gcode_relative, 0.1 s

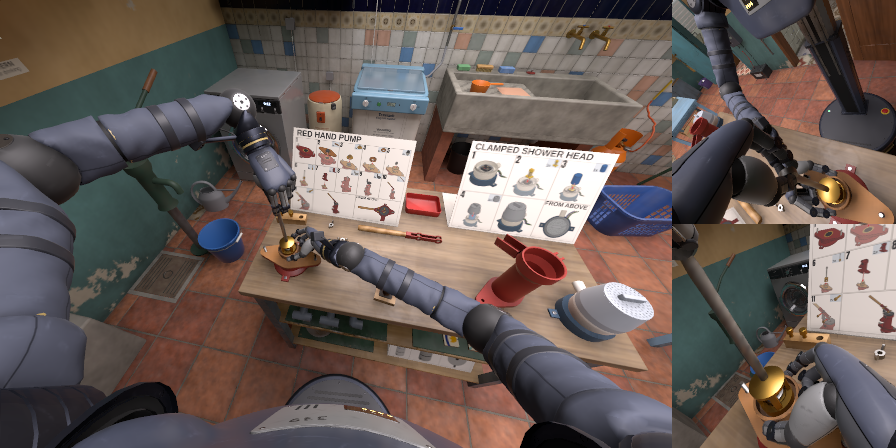R 500 174 74, -12 81 -57, 99 15 0, 37, tips 15 12 124, 15 81 125, 6 45 62, -10 43 56, -22 42 51. L 496 179 256, 0 -1 -100, 72 70 -1, 1, tips 15 -38 124, 24 -54 126, 6 -54 125, -10 -41 57, -21 -41 52. Base. Head 5 50. Camera 127 6 647, 64 5 -76, 8 -100 0

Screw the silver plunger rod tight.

T1 G91 G1 X0.0 Y0.0 Z0.0 A0.0 B0.0 C0.0 S21.5
T2 G91 G1 X0.0 Y0.0 Z0.0 A0.0 B0.1 C-11.3 S0.0
